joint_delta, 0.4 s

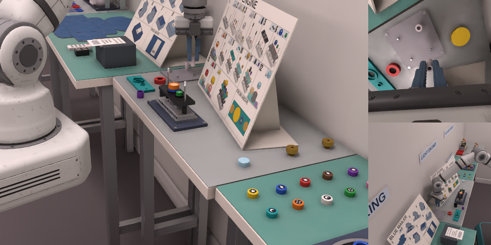R joints -19 48 77 0 54 145, 675 205 73, 0 0 -100, 81 -59 1, 12. Torso joints 471. Base. Camera -191 -827 481, 57 70 -42, 78 -62 2

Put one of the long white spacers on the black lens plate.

R523367682500453399497 B500500500
